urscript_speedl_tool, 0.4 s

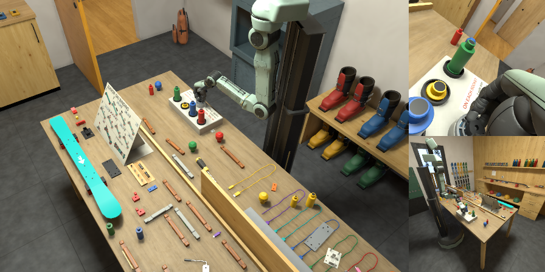R -25 1366 1690, 0 100 0, -53 0 85, 14, tips 12 39 147, 31 70 148, 7 75 149, -14 52 67. Base. Camera 2298, 0 71 71, 100 0 0

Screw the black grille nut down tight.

speedl(in_tool([0.001, 0.003, 0.000, -0.01, 0.00, 0.03]), a=5)
rq_move(255)
set_thumb([0.005, 0.001, 0.000])
set_index([0.000, 0.000, 0.000])
set_middle([0.001, -0.003, -0.003])
set_ring([0.000, 0.000, 0.000])
set_base([0.000, 0.000, 0.000])
